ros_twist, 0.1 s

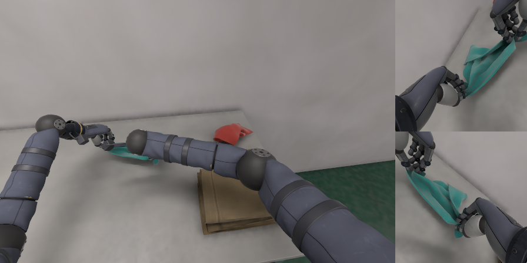R 579 181 864, 6 0 -100, 100 8 6, 1, tips 14 37 125, 20 52 126, 3 54 126, -12 47 122, -28 49 110. L 626 374 864, 5 -2 -100, -87 49 -6, 1, tips 16 -41 123, 21 -58 125, 4 -56 125, -12 -51 122, -28 -53 109. Base. Head 0 42. Camera 134 0 1390, 74 0 -67, 0 -100 0

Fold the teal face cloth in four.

right_twist: {linear: {x: 0.013, y: -0.030, z: 0.131}, angular: {x: -0.06, y: -0.23, z: 0.08}}
right_gripper: {position: 0.000}
right_thumb: {thumb_x: 0.000, thumb_y: 0.000, thumb_z: 0.000}
right_index: {index_x: 0.000, index_y: 0.000, index_z: 0.000}
right_middle: {middle_x: 0.000, middle_y: 0.000, middle_z: 0.000}
right_ring: {ring_x: 0.000, ring_y: 0.000, ring_z: 0.000}
right_little: {little_x: 0.000, little_y: 0.000, little_z: 0.000}
left_twist: {linear: {x: -0.011, y: -0.016, z: 0.131}, angular: {x: -0.02, y: -0.30, z: 0.19}}
left_gripper: {position: 0.000}
left_thumb: {thumb_x: 0.000, thumb_y: 0.000, thumb_z: 0.000}
left_index: {index_x: 0.000, index_y: 0.000, index_z: 0.000}
left_middle: {middle_x: 0.000, middle_y: 0.000, middle_z: 0.000}
left_ring: {ring_x: 0.000, ring_y: 0.000, ring_z: 0.000}
left_little: {little_x: 0.000, little_y: 0.000, little_z: 0.000}
cmd_vel: {linear: {x: 0.000, y: 0.000}, angular: {z: 0.00}}
head: {pan: 0.00, tilt: 0.00}
